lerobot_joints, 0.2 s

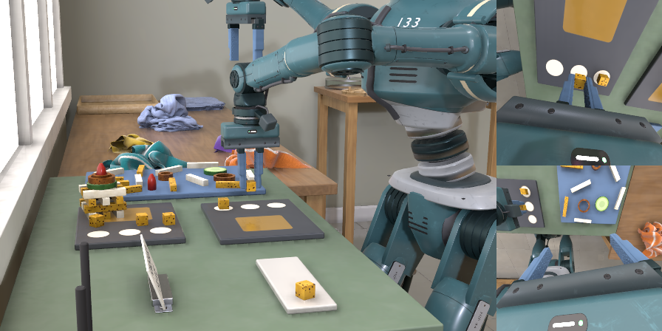R joints 0 115 29 128 -53 96 -134, 285 -305 303, 0 0 -100, 0 -100 0, 110. L joints 93 -2 -104 88 -86 76 -16, 379 -93 64, -1 0 -100, 96 -27 -1, 19. Torso joints 416. Base. Camera 999 1126 382, -44 -87 -20, -89 45 0
{"right_j1.pos": 0.4, "right_j2.pos": 114.6, "right_j3.pos": 29.1, "right_j4.pos": 127.6, "right_j5.pos": -52.7, "right_j6.pos": 95.8, "right_j7.pos": -134.0, "right_grip.pos": 100, "left_j1.pos": 93.4, "left_j2.pos": -2.3, "left_j3.pos": -104.2, "left_j4.pos": 88.1, "left_j5.pos": -85.5, "left_j6.pos": 76.0, "left_j7.pos": -16.4, "left_grip.pos": 17, "t1.pos": 416.0, "forward.pos": 0.0, "left.pos": 0.0, "turn_left.pos": 0.0}

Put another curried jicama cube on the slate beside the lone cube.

{"right_j1.pos": 0.4, "right_j2.pos": 114.6, "right_j3.pos": 29.1, "right_j4.pos": 127.6, "right_j5.pos": -52.7, "right_j6.pos": 95.8, "right_j7.pos": -134.0, "right_grip.pos": 100, "left_j1.pos": 92.9, "left_j2.pos": -3.4, "left_j3.pos": -104.7, "left_j4.pos": 87.3, "left_j5.pos": -86.0, "left_j6.pos": 75.7, "left_j7.pos": -15.0, "left_grip.pos": 15, "t1.pos": 416.1, "forward.pos": -0.1, "left.pos": 0.2, "turn_left.pos": 0.0}
